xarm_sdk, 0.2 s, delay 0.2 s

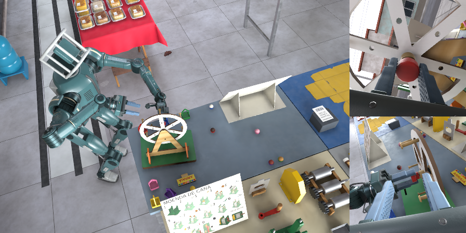R 494 -185 382, 89 16 -42, 17 -98 0, 46. L 617 -165 246, 30 -95 4, -5 -6 -100, 32. Base. Camera 1007 -1119 1631, -19 58 -79, 98 20 -9
right.set_servo_cartesian([494.4, -184.6, 381.9, -179.9, -65.0, 10.0])
right.set_gripper_position(352)
left.set_servo_cartesian([617.1, -164.5, 246.5, -87.7, -3.6, -162.6])
left.set_gripper_position(250)
base.move(0.0, 0.0, 0.0)

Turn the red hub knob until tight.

right.set_servo_cartesian([494.4, -184.7, 381.7, -179.9, -65.0, 10.0])
left.set_servo_cartesian([617.2, -164.6, 246.5, -86.8, 43.8, -160.4])
left.set_gripper_position(10)
base.move(0.0, 0.1, 0.0)
